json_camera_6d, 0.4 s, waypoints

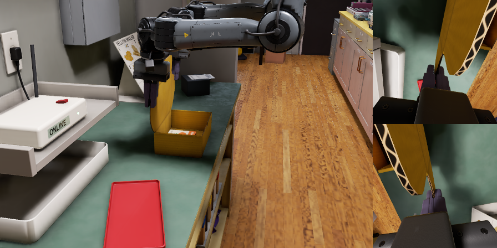R -43 -175 1467, -7 92 37, -98 -14 15, 3. L -104 -63 1176, -7 92 37, 98 13 -15, 7. Base. Camera 1350, 0 -93 -36
{"right": {"position": [-0.043, -0.175, 1.467], "rotation": [-0.185, 0.355, -0.916, -0.980, -0.137, 0.145], "gripper": 0.003}, "left": {"position": [-0.104, -0.063, 1.176], "rotation": [0.189, -0.356, 0.915, 0.979, 0.135, -0.150], "gripper": 0.007}, "base": [0.000, 0.000, 0.000]}

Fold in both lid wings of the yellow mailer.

{"right": {"position": [-0.043, -0.175, 1.467], "rotation": [-0.199, 0.354, -0.914, -0.977, -0.143, 0.157], "gripper": 0.000}, "left": {"position": [-0.104, -0.062, 1.176], "rotation": [0.177, -0.357, 0.917, 0.982, 0.131, -0.138], "gripper": 0.000}, "base": [0.000, 0.000, 0.000]}
